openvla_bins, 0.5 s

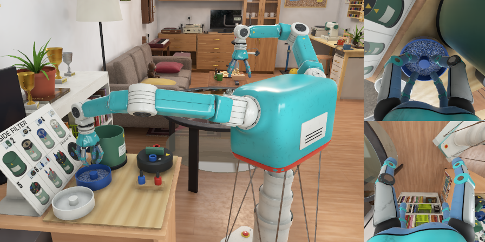R 305 -257 1602, 0 93 37, -77 24 -59, 126, tips 0 -73 123, 72 0 123, 0 72 123, -72 0 123. L -363 157 1186, 0 93 37, 17 -37 91, 42, tips 0 28 123, 28 0 123, 0 -28 123, -27 0 123. Base. Camera 685, 0 -93 -38

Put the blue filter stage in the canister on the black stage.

128 128 128 128 128 128 255 128 128 128 128 128 128 128 128 128 128 128 128 135 148 123 128 128 128 85 128 128 128 128 128 128 128 128 128 128 128 128 128 128 128
